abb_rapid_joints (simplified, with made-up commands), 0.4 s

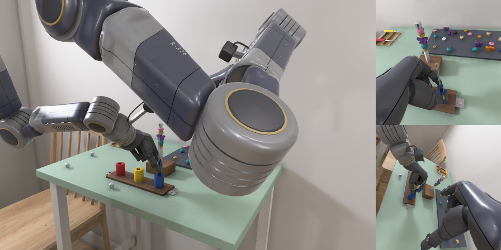R joints 93 62 -72 105 107 -90 -59, 359 -302 243, 6 16 -99, 34 92 17, 72, tips 15 -12 123, 15 106 124, 6 44 74, -10 40 67, -21 39 59. L joints -12 23 -69 92 -24 -90 120, 379 -132 76, 26 -43 -87, -87 -50 -1, 7, tips 15 -31 125, 15 -63 126, 7 -43 74, -10 -40 66, -22 -39 60. Torso joints 634. Base. Camera -215 -558 391, 84 47 -26, 49 -87 2
T_ROB_R: MoveAbsJ [93.2,61.7,-72.1,104.8,107.2,-90.2,-58.9], v10, fine, tool0;
T_ROB_R: g_MoveTo 71.9;
T_ROB_R: Set_thumb [15.1,-12.3,123.0];
T_ROB_R: Set_index [15.3,105.6,123.8];
T_ROB_R: Set_middle [6.0,43.7,74.3];
T_ROB_R: Set_ring [-10.0,40.0,66.5];
T_ROB_R: Set_little [-21.1,39.3,59.5];
T_ROB_L: MoveAbsJ [-11.8,23.5,-69.3,92.3,-23.6,-90.0,119.5], v10, fine, tool0;
T_ROB_L: g_MoveTo 7.1;
T_ROB_L: Set_thumb [14.8,-30.9,125.0];
T_ROB_L: Set_index [15.4,-62.6,125.7];
T_ROB_L: Set_middle [6.7,-43.3,73.6];
T_ROB_L: Set_ring [-9.6,-40.4,65.6];
T_ROB_L: Set_little [-21.7,-38.8,59.8];
Set_torso [633.7];
Set_base [0.0,0.0,0.0];

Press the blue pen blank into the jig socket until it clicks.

T_ROB_R: MoveAbsJ [93.2,61.7,-72.1,104.8,107.2,-90.2,-59.0], v10, fine, tool0;
T_ROB_R: g_MoveTo 71.8;
T_ROB_R: Set_thumb [14.9,-12.0,123.1];
T_ROB_R: Set_index [15.4,105.7,124.1];
T_ROB_R: Set_middle [5.9,43.4,74.7];
T_ROB_R: Set_ring [-10.1,40.2,66.5];
T_ROB_R: Set_little [-21.4,39.0,60.1];
T_ROB_L: MoveAbsJ [-11.8,23.5,-69.4,92.4,-23.5,-89.8,119.3], v10, fine, tool0;
T_ROB_L: g_MoveTo 0.0;
T_ROB_L: Set_thumb [14.8,-37.9,125.0];
T_ROB_L: Set_index [15.4,-56.6,125.7];
T_ROB_L: Set_middle [6.6,-43.3,73.7];
T_ROB_L: Set_little [-21.5,-38.8,59.9];
